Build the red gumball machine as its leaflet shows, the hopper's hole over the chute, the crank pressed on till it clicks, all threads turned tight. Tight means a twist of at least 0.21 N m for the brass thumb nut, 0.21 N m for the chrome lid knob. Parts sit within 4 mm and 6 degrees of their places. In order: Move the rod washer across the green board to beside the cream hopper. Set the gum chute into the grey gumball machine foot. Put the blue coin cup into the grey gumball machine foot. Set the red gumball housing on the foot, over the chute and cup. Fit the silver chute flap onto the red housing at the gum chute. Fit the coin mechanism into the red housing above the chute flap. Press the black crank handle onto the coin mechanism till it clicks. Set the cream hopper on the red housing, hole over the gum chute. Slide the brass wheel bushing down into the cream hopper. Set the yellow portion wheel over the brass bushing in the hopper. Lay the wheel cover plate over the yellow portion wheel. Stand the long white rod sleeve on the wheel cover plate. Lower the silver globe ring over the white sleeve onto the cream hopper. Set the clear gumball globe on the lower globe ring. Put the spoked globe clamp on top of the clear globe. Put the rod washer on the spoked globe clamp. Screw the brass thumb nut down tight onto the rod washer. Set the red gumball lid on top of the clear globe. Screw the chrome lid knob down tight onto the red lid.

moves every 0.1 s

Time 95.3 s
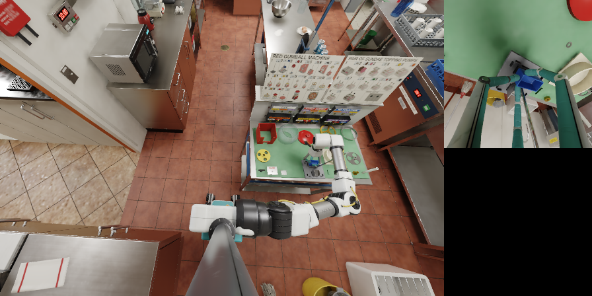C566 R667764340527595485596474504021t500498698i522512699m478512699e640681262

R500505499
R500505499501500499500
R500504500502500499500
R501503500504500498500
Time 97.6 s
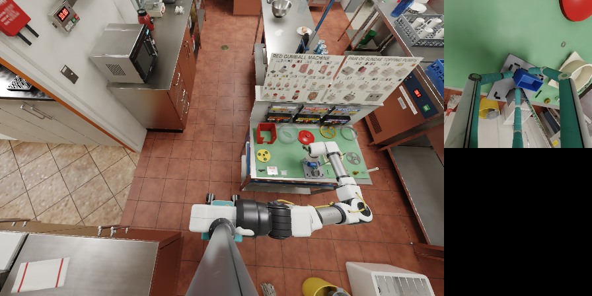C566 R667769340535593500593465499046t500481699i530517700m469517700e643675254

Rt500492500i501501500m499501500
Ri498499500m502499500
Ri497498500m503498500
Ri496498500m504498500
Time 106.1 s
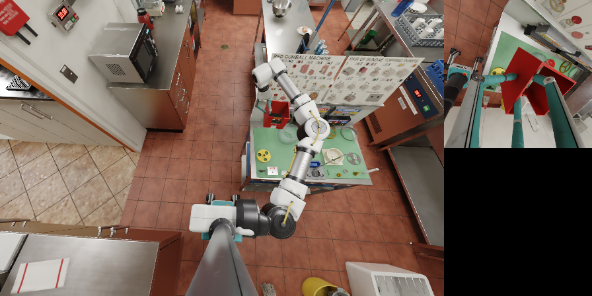C566 R575692402535594495593465487000t500490697i503501699m497501699e595630329

R512429488500505499500e492443485
R526439489500501499500e501451480
R541452491500496499500e512465478
R555474496500489499500e523483478
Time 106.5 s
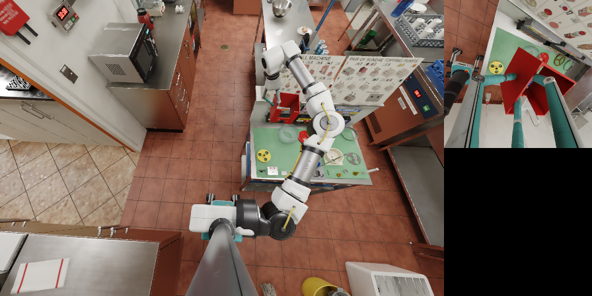C566 R583672400535594494592465485000t500490697i503501699m497501699e596613323

R559492500499485499500e528498480
R545501502499487498500e521504487
R524501501e511505494
Re504502498
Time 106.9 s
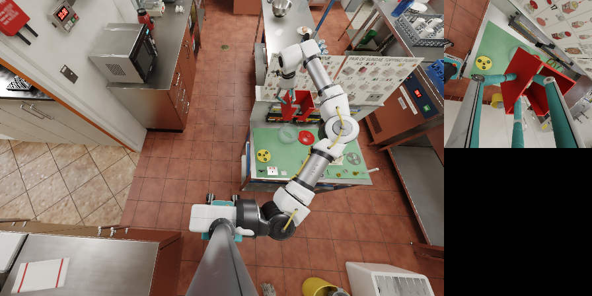C566 R598671401535594498594465498000t500490697i503501699m497501699e602613318

hold
hold
hold
hold
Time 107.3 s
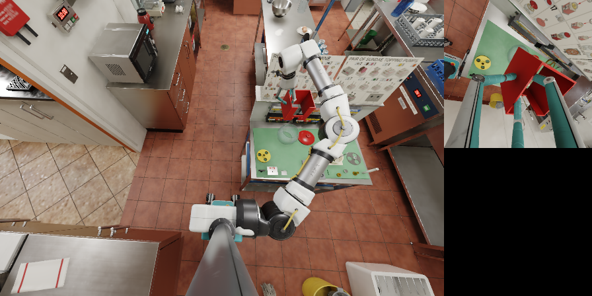C566 R598671401535594499594465499000t500490697i503501699m497501699e603613318

hold
hold
R498498498
hold
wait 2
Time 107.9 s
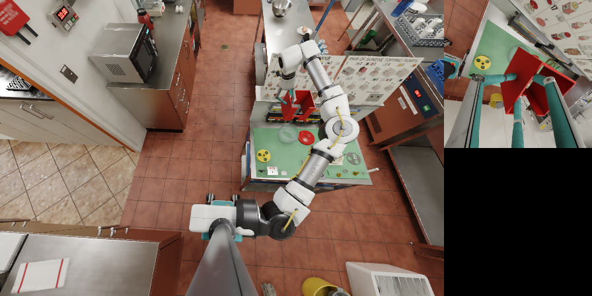C566 R598671401535594499594465499000t500490697i503501699m497501699e603613318

R498496498
hold
B499497500
B495488500
B489474500
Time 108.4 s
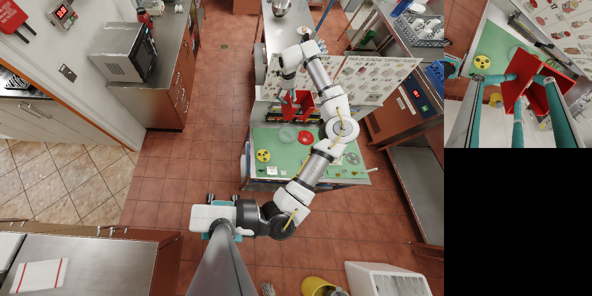C566 R600671400536593498593464499000t500490697i503501699m497501699e605613317

R504497496501500499500 B484461500
B480451500
B478445500
B476443500
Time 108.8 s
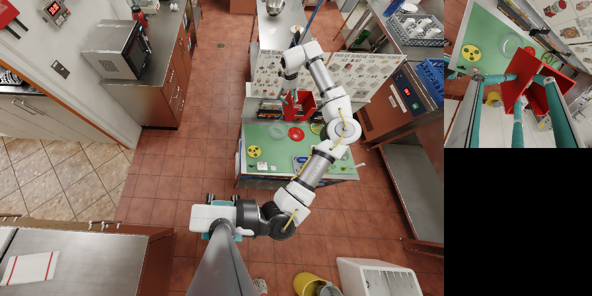C566 R602671400536593499593464499000t500490697i503501699m497501699e605613318

B477446500
B479452500
B483460500
B487471500
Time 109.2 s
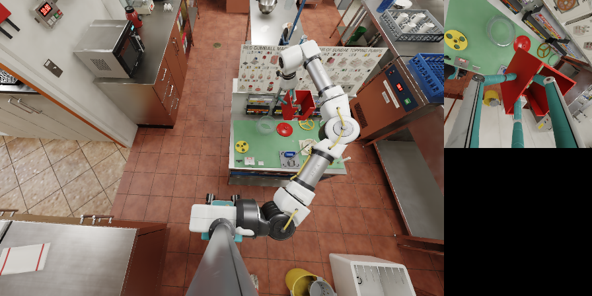C566 R598672401535594499594465498000t500490697i503501699m497501699e600613318

B493484500
hold
hold
hold
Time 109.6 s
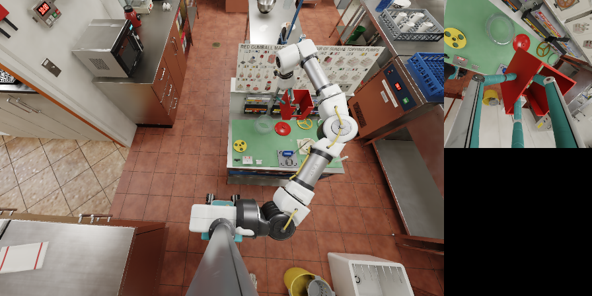C566 R595671401536593499593464499000t500490697i503501699m497501699e599612318

hold
hold
hold
hold
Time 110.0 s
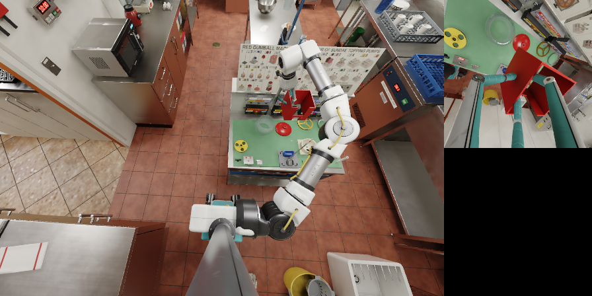C566 R599671401536593499593464499000t500490697i503501699m497501699e603613318

R500498498
hold
hold
R505483479 B500500500
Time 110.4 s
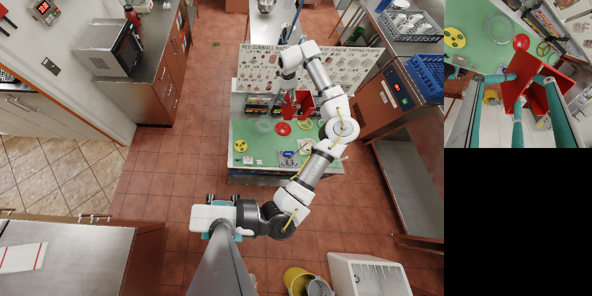C566 R598671401535594499593465499000t500490697i503501699m497501699e603613317

R513471459500499499500
R521466439500496499500e544487452
R524472429500494499500e548487442
R524483426500494499500e548495439
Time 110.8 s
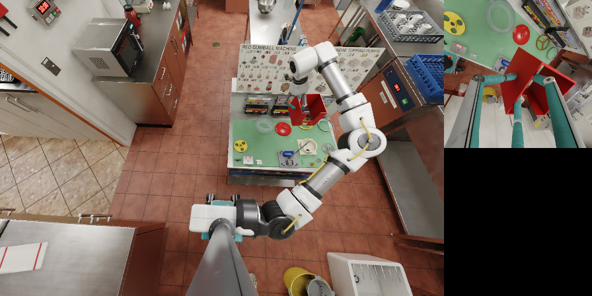C566 R606663383536593501593464503000t500490697i503501699m497501699e615609305

R523492427e546504440
R522498430499501499500e541512445
R521502435499504499500e536517451
R518510446499506499500e529521461
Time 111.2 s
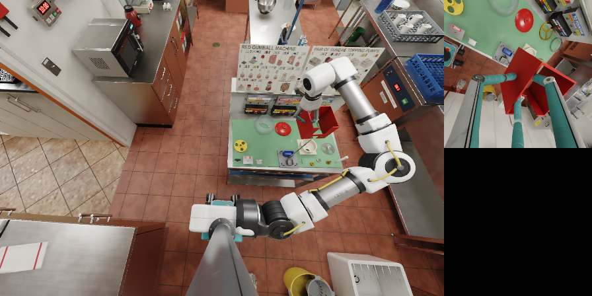C566 R613663361535594502593465502000t500490697i503501699m497501699e629611286

R514520459499506499500e524523469
R508536474e518524480
R503549486e514525488
R499561494e511526495
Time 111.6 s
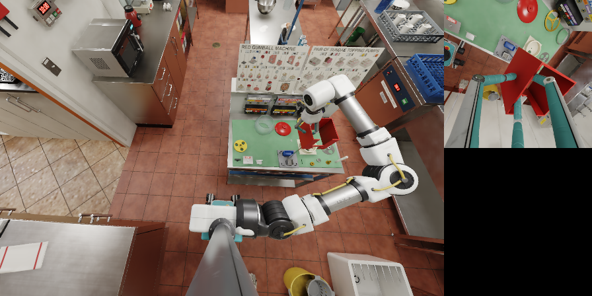C566 R616675353535594500594465499000t500490697i503501699m497501699e635619279

R498569497e510528497
R498573498
R498575498
R498574498
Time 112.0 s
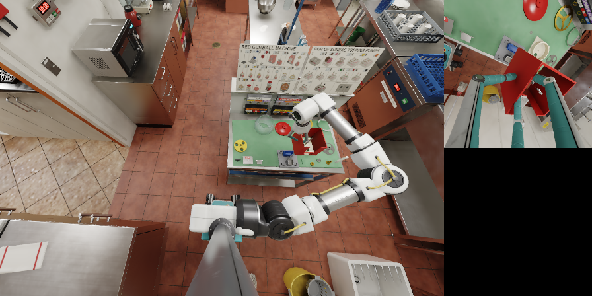C566 R617697353536593499593464499000t500490697i503501699m497501699e638627279

R498574498
R498575498
R498574498
R498571498
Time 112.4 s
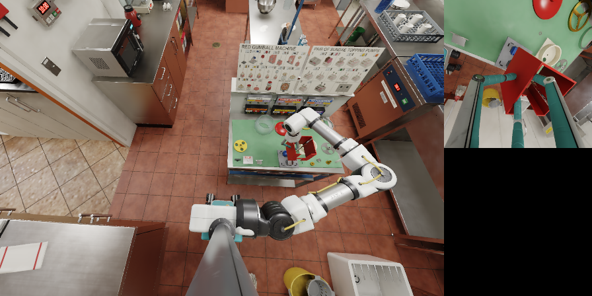C566 R616725353536593499593464499000t500490697i503501699m497501699e638635281

R498565498
R498554498
R498542498
R498525498
